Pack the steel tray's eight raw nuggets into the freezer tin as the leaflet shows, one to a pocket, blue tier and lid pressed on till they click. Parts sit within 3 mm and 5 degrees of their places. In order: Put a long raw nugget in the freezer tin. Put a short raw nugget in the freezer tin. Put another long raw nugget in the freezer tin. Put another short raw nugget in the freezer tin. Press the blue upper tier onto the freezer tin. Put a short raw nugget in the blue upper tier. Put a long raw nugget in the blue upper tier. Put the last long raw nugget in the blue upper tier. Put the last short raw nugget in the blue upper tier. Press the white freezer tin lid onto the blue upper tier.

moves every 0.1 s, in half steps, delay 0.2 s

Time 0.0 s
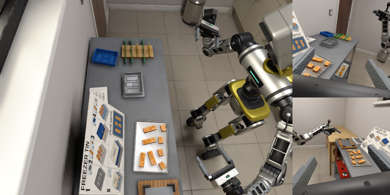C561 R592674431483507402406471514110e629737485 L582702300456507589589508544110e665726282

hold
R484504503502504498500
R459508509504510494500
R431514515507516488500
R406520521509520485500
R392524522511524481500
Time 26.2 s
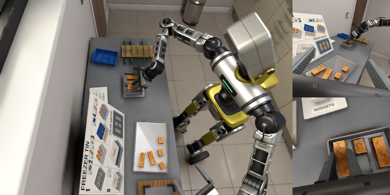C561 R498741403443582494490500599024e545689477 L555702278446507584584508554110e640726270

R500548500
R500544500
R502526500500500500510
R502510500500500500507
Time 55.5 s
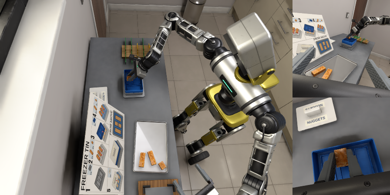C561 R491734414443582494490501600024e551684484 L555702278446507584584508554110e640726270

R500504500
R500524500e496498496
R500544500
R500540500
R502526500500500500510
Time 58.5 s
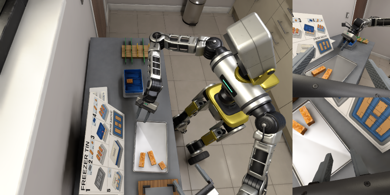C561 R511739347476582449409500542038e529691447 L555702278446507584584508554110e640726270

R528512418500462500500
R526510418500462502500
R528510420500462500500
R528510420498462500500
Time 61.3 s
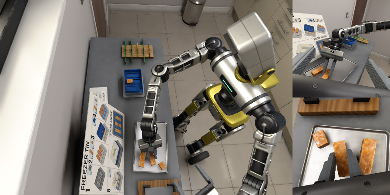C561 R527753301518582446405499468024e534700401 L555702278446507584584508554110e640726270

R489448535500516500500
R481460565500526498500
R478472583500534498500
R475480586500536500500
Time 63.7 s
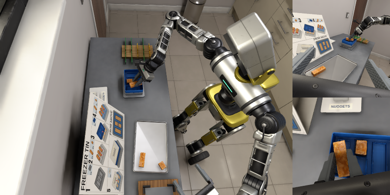C561 R500734407447582479464500593024e552683485 L555702278446507584584508554110e640726270

R484500573502528500500
R490502551502520500500
R494500528500512500500
hold
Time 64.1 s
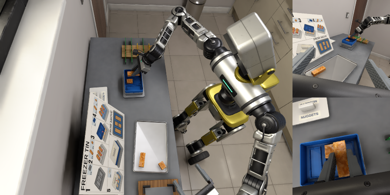C561 R496734425443582494488499599024e561679491 L555702278446507584584508554110e640726270

hold
hold
R500526500
R500548500
R500544500
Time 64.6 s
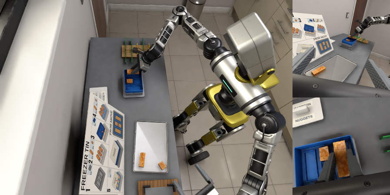C561 R495734426443582495490500599024e562679491 L555702278446507584584508554110e640726270

R500524500500500500510
R500510500500500500507
R500504500
hold
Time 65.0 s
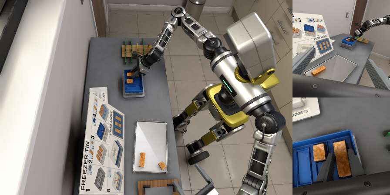C561 R495742426443582495490500600034e561681491 L555702278446507584584508554110e640726270

hold
hold
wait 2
R500474500
R501450492500498500500
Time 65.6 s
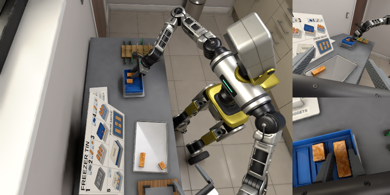C561 R495742426443582495490500600031e561681491 L555702278446507584584508554110e640726270

R505448460500488500500
R510462427500478500500e462502477
R512484401500470500500
R512502389500466500500
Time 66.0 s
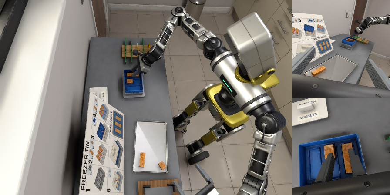C561 R496733418444582490482500598031e558680489 L555702278446507584584508554110e640726270

R515514385500466500500
R515514385500466500507
R517514385500464500500
R517514385500464500500e449516432
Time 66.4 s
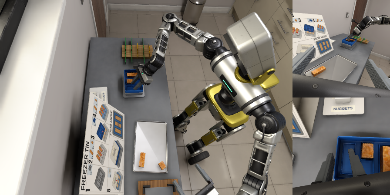C561 R499734396447582478460499592031e547683480 L555702278446507584584508554110e640726270

R517512387498466500500e453512426
R517510387498466500500e458512421
R519514387500466500500
R519512387500466500500
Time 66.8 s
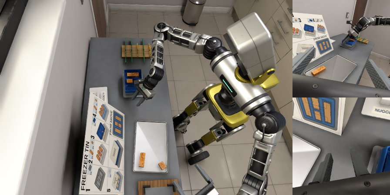C561 R502737371455582465438500578038e536687465 L555702278446507584584508554110e640726270

R519512387498466500500
R517512387498466500500
R516512389498464500500e485504409
R518512389500464500500
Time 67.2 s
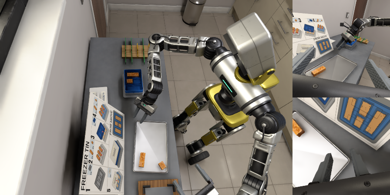C561 R507740343468582453418500557038e528692441 L555702278446507584584508554110e640726270

R518512389500466500500
R518512389498466500500
R516512389498466500500
R516512395498468500500
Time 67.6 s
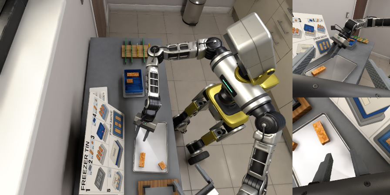C561 R511743319481582446406500533038e527693420 L555702278446507584584508554110e640726270

R515510415498474500500
R511506441498482500500
R504502470500490502500
hold
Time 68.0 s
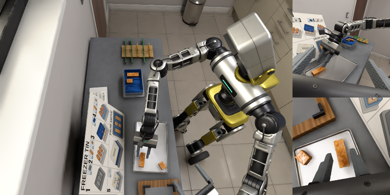C561 R514745301492582443401501515038e531694404 L555702278446507584584508554110e640726270

R498500502500500500500
hold
hold
hold
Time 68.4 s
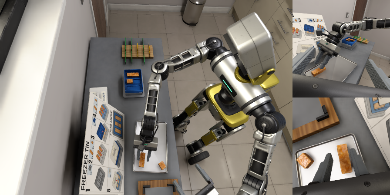C561 R514745299493582443401500512038e532694400 L555702278446507584584508554110e640726270

hold
R498524500
R498546500
R500542500
R500524498
hold
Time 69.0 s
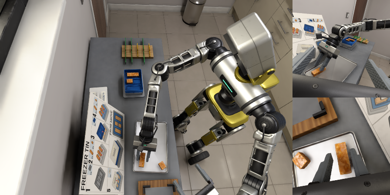C561 R514751299494582443401500512038e533698400 L555702278446507584584508554110e640726270

R500504500
hold
R498500502500502500462
hold
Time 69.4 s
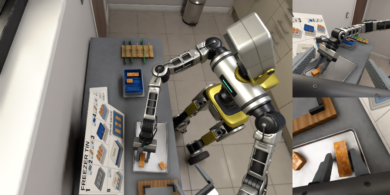C561 R514753298493582443401500512038e534699399 L555702278446507584584508554110e640726270

hold
hold
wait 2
R500476500
R500452506500502500500
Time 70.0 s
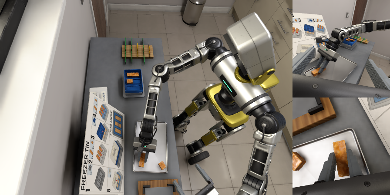C561 R514753299493582443401500513024e534699399 L555702278446507584584508554110e640726270

R495446538500514500500
R489456571500526500500
R483468593500534500500
R482478599500538500500
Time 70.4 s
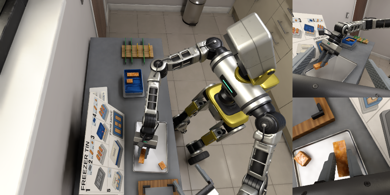C561 R513744304488582444402500520024e531695404 L555702278446507584584508554110e640726270

R482482599500538498500
R482482601500538498500
R482484601500538500500e498484578
R482488603500538500500
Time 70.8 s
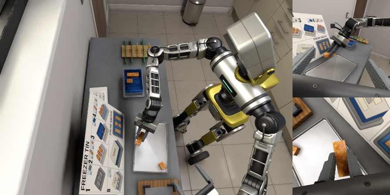C561 R509738328472582450413500549024e526691428 L555702278446507584584508554110e640726270

R482488603502538498500
R482490603502538498500
R484492603500538500500
R484494603500540500500
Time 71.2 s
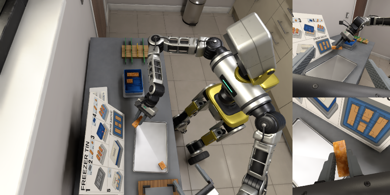C561 R505735350459582460430500572024e528688445 L555702278446507584584508554110e640726270

R484494603502540500500
R484496603502538498500e525486562
R484498603500538498500
R484500603500538500500
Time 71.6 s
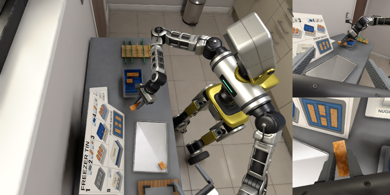C561 R502734373449582473454500589024e533687460 L555702278446507584584508554110e640726270

R486502603502538500500
R487500597502536500500
R490500579500528500500
R492502556500520500500
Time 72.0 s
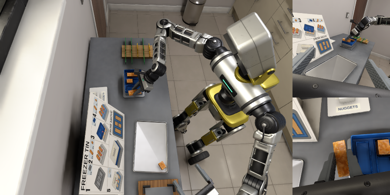C561 R499734393444582487477500597024e539686470 L555702278446507584584508554110e640726270

R496500530500512500500
hold
R500500500
hold
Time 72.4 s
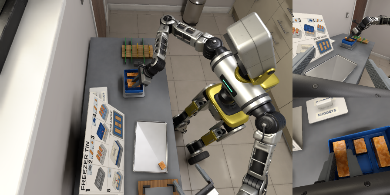C561 R498734403443582494490501600024e544685477 L555702278446507584584508554110e640726270

R500504500
R500526500
R500546500
R500540500
R502524498500500500510
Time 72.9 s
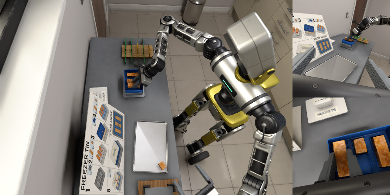C561 R498738403443582494490500600024e544686476 L555702278446507584584508554110e640726270

R502510500500500500507
R500504500
hold
hold
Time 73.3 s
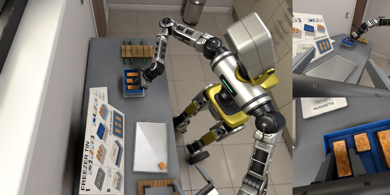C561 R498742403443582494490500600031e544687476 L555702278446507584584508554110e640726270

hold
R500476500e498484500
R500452496500498500500
R508444475500488500500
R516452453500476500500
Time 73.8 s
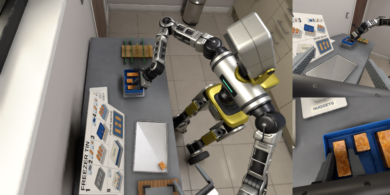C561 R498741403443582494490500600031e544686476 L555702278446507584584508554110e640726270

R521470435500468500500
R524488428502464500500
R524498426500462500500
R526502426500462500500
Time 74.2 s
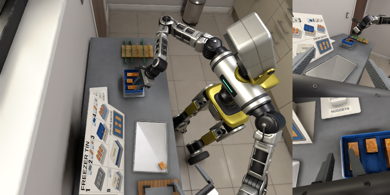C561 R501731394445582485475500597031e541684474 L555702278446507584584508554110e640726270

R528504426500462500500
R526504426498462500500e479500462
R526506428498462500500
R528506428500462500503
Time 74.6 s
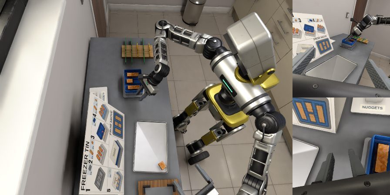C561 R506731378451582471448500586031e536686466 L555702278446507584584508554110e640726270

R530510428500462500500
R528510426500462500500
R528510428500462500500
R527510430498462500500
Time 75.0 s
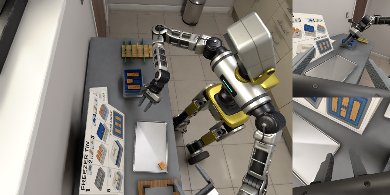C561 R513733360463582457424500565034e531687454 L555702278446507584584508554110e640726270

R529512430498462500500e486500449
R529512430500462500500
R529512430500462500500
R529514430500462498500
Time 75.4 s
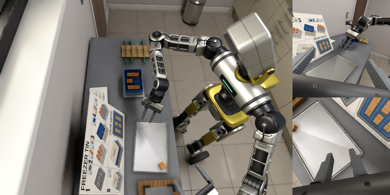C561 R518735346475582448410500543034e528688446 L555702279446507584584508554110e640726270

R529514430500464500500
R529514430498464500500
R529514432498462500500
R527512432500462500500
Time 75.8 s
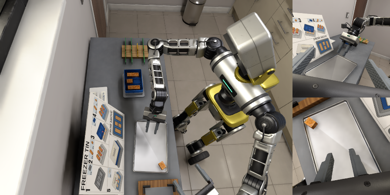C561 R526738328493582444401500512034e526690429 L555702278446507584584508554110e640726270

R529512432500462500500
R529512432498462500500
R529512434498462500500
R527512434500462502500
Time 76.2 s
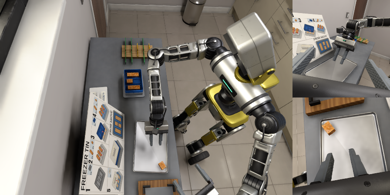C561 R532741313510582444401501483034e528693414 L555702278446507584584508554110e640726270

R527512434500462502500
R527512438500464500500
R522510450500472500500
R515506465498480502500
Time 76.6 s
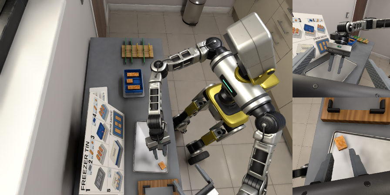C561 R537744300524582448409501459034e532695400 L555702278446507584584508554110e640726270

R507502483498490502500
hold
hold
hold
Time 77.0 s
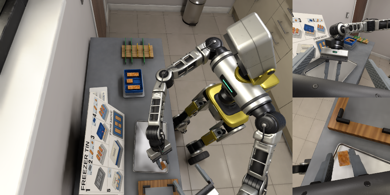C561 R541745292532582452416500445034e538696389 L555702278446507584584508554110e640726270

hold
R498524500500502500500
R498546500500504500500
R500542500
R500524500
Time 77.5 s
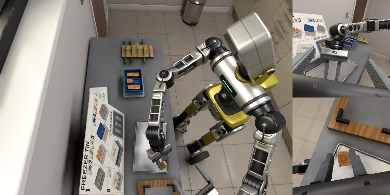C561 R541747292531582452416500446034e539697389 L555702278446507584584508554110e640726270

R500510500
hold
hold
R500500500500502500466
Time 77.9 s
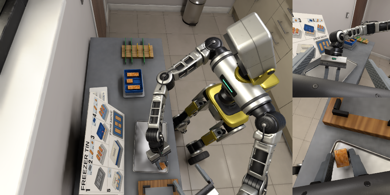C561 R541753292531582451415500447034e540700389 L555702278446507584584508554110e640726270

hold
hold
hold
hold
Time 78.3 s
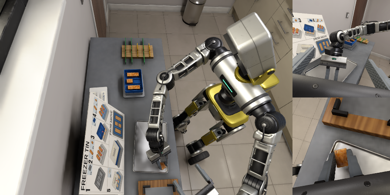C561 R541753292530582451415500447024e540700389 L555702278446507584584508554110e640726270

hold
R500476500
R498454506500502500500
R484450527500514500500
R472460550500526500500
R465472566500532500500
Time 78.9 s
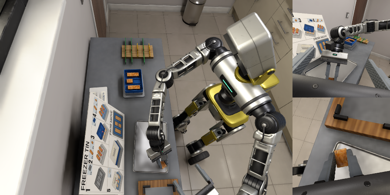C561 R540747293529582451414500449024e538697390 L555702278446507584584508554110e640726270

R465482570500536500500
R464486572500536498500
R464486572500536498500
R464488572502536500500
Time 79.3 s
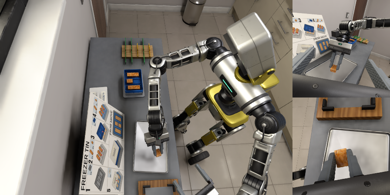C561 R533741307515582445404500473024e529693407 L555702278446507584584508554110e640726270

R464490572502538500500
R466490574500538500500
R468490576500536500500e499480570
R468490574500536498500
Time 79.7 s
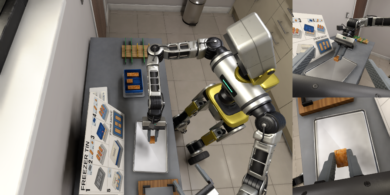C561 R525739323499582443400500501024e526690425 L555702278446507584584508554110e640726270

R470490574500538498500
R472492576502538500500
R472492578502536500500
R472494576500536500500
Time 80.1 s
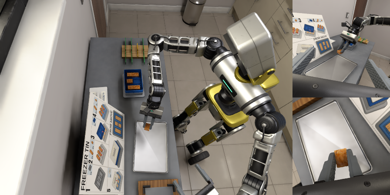C561 R517736342482582446405500532024e527687444 L555702278446507584584508554110e640726270

R474494578500538500500
R476494578500538500500
R478496579500536500500
R478496581502536500500e524486552
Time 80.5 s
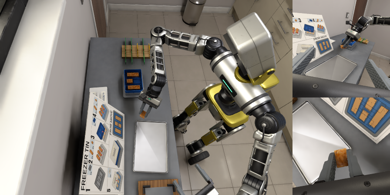C561 R512734359467582453418500557024e532686458 L555702278446507584584508554110e640726270

R480496581502538500500
R482496581500538500500
R482498581500536500500
R484498583500536500500
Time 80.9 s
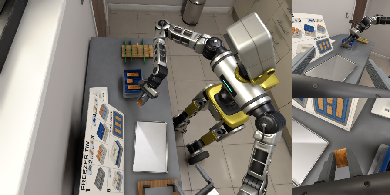C561 R507734377455582464437500578024e538684469 L555702278446507584584508554110e640726270

R486500583500536500500
R486500583500538500500
R488500583502538500500
R490500583502536500500
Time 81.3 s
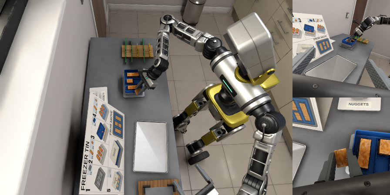C561 R504733393448582475458500591024e544683477 L555702278446507584584508554110e640726270

R492500580500534500500
R493500564500528500500
R495500546500520500500
R496500524500512500500
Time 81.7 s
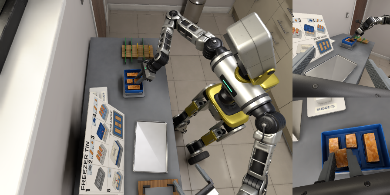C561 R502733411443582490483500599024e552682485 L555702278446507584584508554110e640726270

hold
hold
hold
R500526500
R500550500502498498500
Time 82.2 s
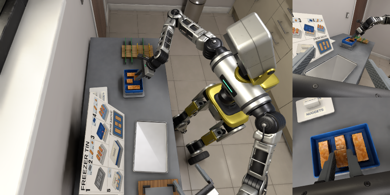C561 R502733415442582494491500600024e555681487 L555702278446507584584508554110e640726270

R500544500
R500526500500500500510
R502512500498500500507
hold
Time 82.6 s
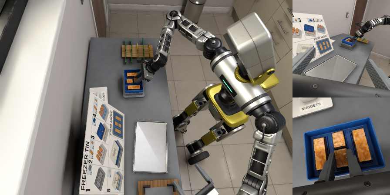C561 R502741415443582495490499599024e554683486 L555702278446507584584508554110e640726270

R500500500500500500500
hold
hold
R500474500
R494450496
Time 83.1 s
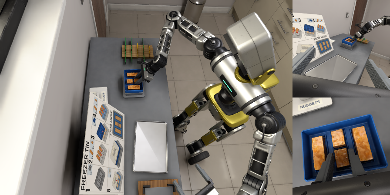C561 R502742415443582494490500599031e554683486 L555702278446507584584508554110e640726270

R463448483e477488482
R428460466500500498540e455494462
R407478457500498496540e442498445
R401494454500498496528e442504439
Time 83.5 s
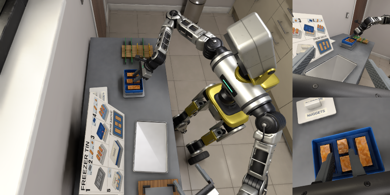C561 R496733413443582494490500599034e552681485 L555702279446507584584508554110e640726270

R401508454500498498500
R401522454
R401534456500498500500
R403538457500498498500
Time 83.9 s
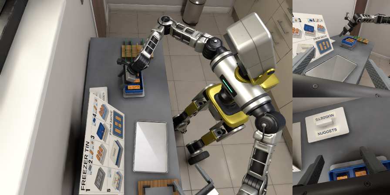C561 R475733403446584494489500599077e540682472 L555702278446507584584508554110e640726270

R405540457
R409538459500498500500
R426532466
R448522476500498500500
